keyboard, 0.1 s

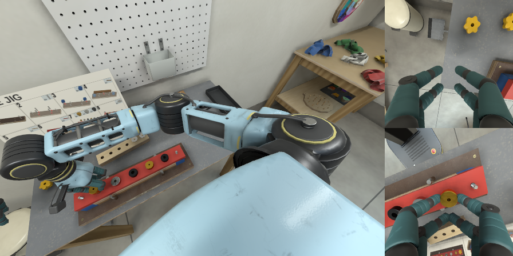R -318 474 106, 0 100 0, -99 0 -14, 23, tips 18 -20 131, 19 20 131, -19 6 126, -19 -5 126. L -547 456 4, 0 100 0, 80 0 61, 20, tips 19 18 131, 19 -18 131, -19 -18 131, -19 18 131. Base. Camera 577, 0 82 57, 100 0 0

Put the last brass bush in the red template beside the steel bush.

R> f2 x15
